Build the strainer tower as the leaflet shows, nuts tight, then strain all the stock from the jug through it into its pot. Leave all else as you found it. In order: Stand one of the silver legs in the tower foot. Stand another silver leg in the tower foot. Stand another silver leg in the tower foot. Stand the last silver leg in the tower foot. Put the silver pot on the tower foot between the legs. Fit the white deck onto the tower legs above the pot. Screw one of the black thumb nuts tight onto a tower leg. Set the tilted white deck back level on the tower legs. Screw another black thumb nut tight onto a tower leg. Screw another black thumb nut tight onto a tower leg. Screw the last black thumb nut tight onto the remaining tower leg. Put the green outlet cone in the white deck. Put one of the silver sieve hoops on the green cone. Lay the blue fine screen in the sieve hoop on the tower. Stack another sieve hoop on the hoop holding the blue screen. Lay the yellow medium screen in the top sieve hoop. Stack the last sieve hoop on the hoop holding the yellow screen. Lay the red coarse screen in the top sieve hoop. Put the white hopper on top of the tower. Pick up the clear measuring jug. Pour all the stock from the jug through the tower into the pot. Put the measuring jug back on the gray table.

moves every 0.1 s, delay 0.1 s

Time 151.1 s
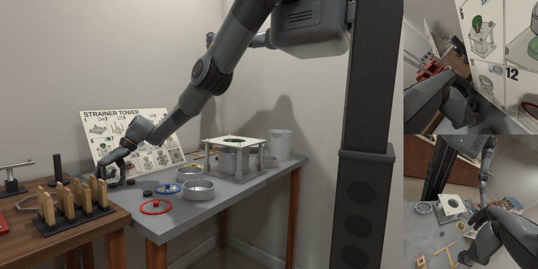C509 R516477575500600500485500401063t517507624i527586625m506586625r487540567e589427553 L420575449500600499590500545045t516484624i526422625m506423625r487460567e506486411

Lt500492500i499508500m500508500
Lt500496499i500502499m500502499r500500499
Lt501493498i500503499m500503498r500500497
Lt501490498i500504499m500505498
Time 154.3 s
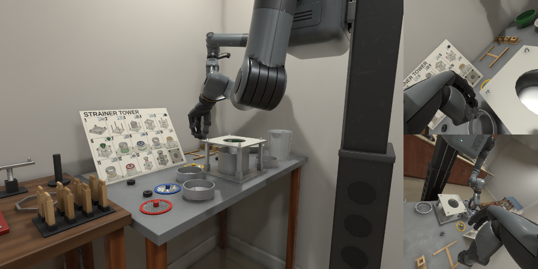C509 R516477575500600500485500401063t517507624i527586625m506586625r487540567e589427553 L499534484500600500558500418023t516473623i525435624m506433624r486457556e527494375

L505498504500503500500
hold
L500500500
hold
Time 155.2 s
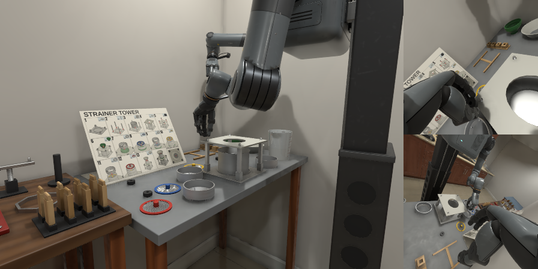C509 R516477575500600500485500401063t517507624i527586625m506586625r487540567e589427553 L503533488500600500554500416023t516473623i525435624m506433624r486457556e527495378

L505502508
L504503507
L502502504
hold
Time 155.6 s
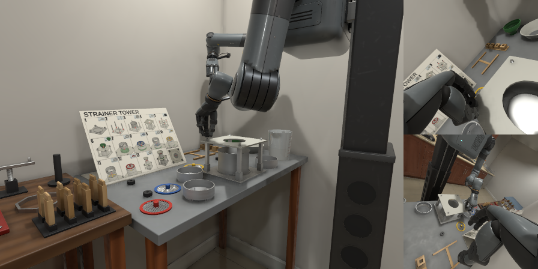C509 R516477575500600500485500401063t517507624i527586625m506586625r487540567e589427553 L505535491500600500554500416023t516473623i525435624m506433624r486457556e528495381

hold
L500501500
L500502500
L500502501
L499502501500501500500
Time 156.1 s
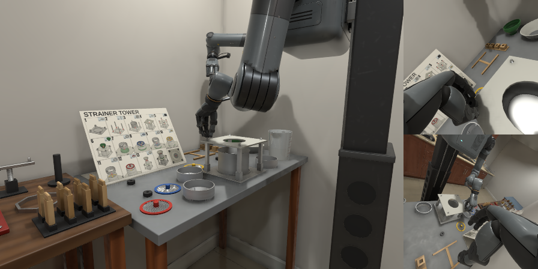C509 R516477575500600500485500401063t517507624i527586625m506586625r487540567e589427553 L505535492500600500554500416023t516473623i525435624m506433624r486457556e528495382

L499502500
L498502500
L499502501
L499502501
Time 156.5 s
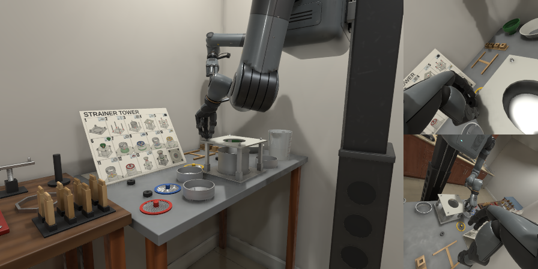C509 R516477575500600500485500401063t517507624i527586625m506586625r487540567e589427553 L504536492500600500553500415023t516473623i525435624m506433624r486457556e527495382

L499502500
L499504500
L500505500t502489498i500504499m500505499
L500499500t502487498i500505499m500506499
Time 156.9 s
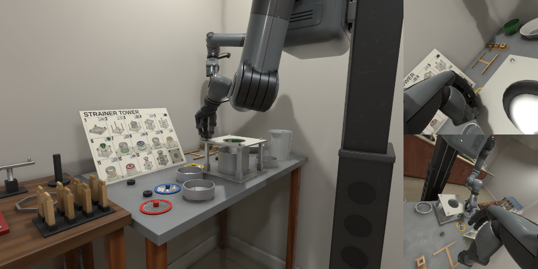C509 R516477575500600500485500401063t517507624i527586625m506586625r487540567e589427553 L504536492500600500553500415022t517473623i525436624m506434624r486457556e527495382

L500499499
Lt502488497
hold
hold
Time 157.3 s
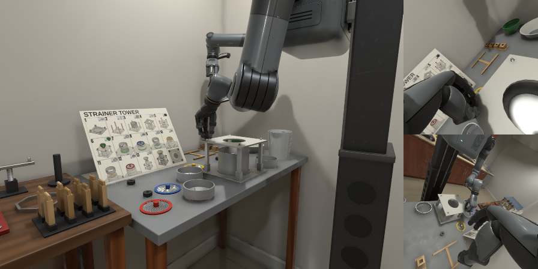C509 R516477575500600500485500401063t517507624i527586625m506586625r487540567e589427553 L504536492500600500553500415022t517472624i525435624m506433625r486457556e527495382

hold
L500499500t500493498i500504499m500505498
L500498500
L500498500
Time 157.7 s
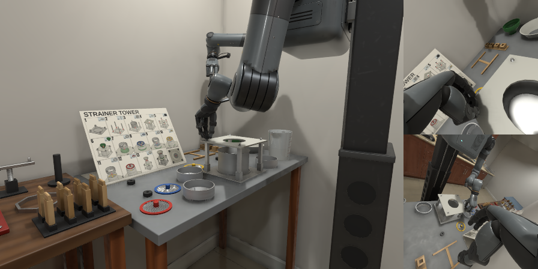C509 R516477575500600500485500401063t517507624i527586625m506586625r487540567e589427553 L504536492500600500553500415023t517473623i525435624m506433625r486457556e527495382

hold
hold
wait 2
L498499502
L497499504
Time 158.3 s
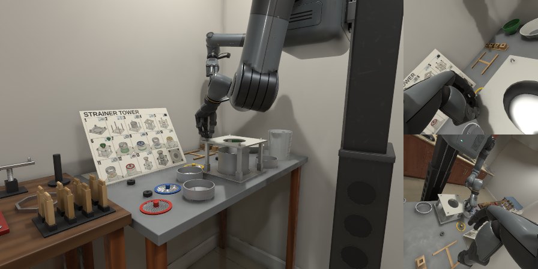C509 R516477575500600500485500401063t517507624i527586625m506586625r487540567e589427553 L504536492500600500553500415023t517473623i525435624m506434625r486457556e527495382

L498500503
hold
L500500500
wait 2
L500501499
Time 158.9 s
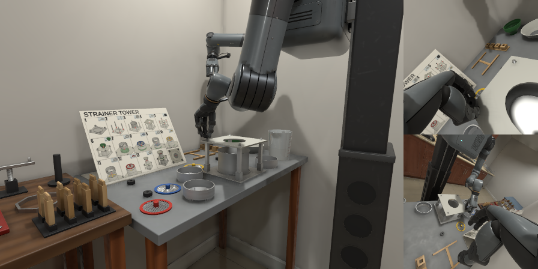C509 R516477575500600500485500401063t517507624i527586625m506586625r487540567e589427553 L503536493500600500553500415023t517473623i525435624m506434625r486457556e527495383

L501502498
L502503497
L502503497
L502503497
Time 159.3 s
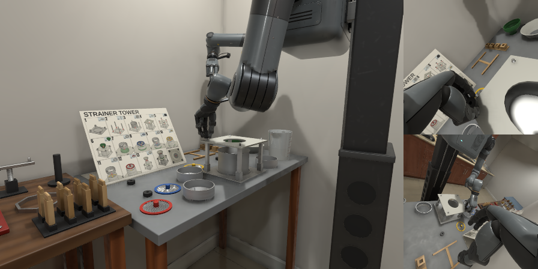C509 R516477575500600500485500401063t517507624i527586625m506586625r487540567e589427553 L504536492500600500553500415023t517473623i525435624m506434625r486457556e527495382

L501503498500500500500t500490498i500505499m500505498
Lt500489498m500506498
Li500506498
hold
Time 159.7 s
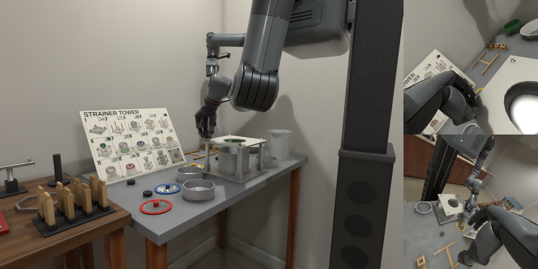C509 R516477575500600500485500401063t517507624i527586625m506586625r487540567e589427553 L504536492500600501553501415022t517473623i525435624m506433624r486457556e528495382

Lt501489497
hold
hold
hold
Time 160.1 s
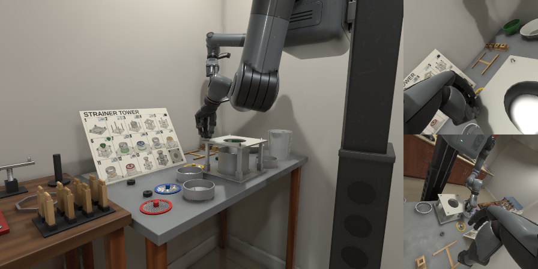C509 R516477575500600500485500401063t517507624i527586625m506586625r487540567e589427553 L504536492500600501553501415022t516473623i525435624m506433624r486457556e528495382

hold
L500502499
L500501500
hold
L501500499
